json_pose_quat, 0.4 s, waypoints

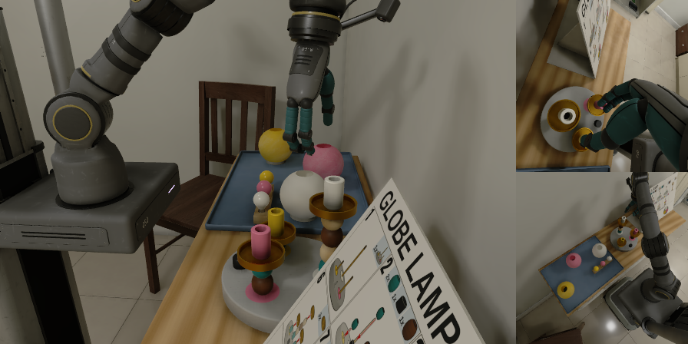R 498 -163 266, 19 37 -91, -47 -78 -41, 49, tips 12 8 105, 17 70 105, 3 70 105. Base. Camera 479 -659 410, -12 92 -38, 99 12 -3
{"arm": {"position": [0.498, -0.163, 0.266], "rotation": [0.208, -0.943, 0.257, -0.043], "gripper": 0.049, "thumb": [0.012, 0.008, 0.105], "index": [0.017, 0.070, 0.105], "middle": [0.003, 0.070, 0.105]}, "base": [0.000, 0.000, 0.000]}

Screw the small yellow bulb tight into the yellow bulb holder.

{"arm": {"position": [0.468, -0.041, 0.253], "rotation": [0.184, -0.981, 0.048, 0.042], "thumb": [0.013, 0.009, 0.105]}}
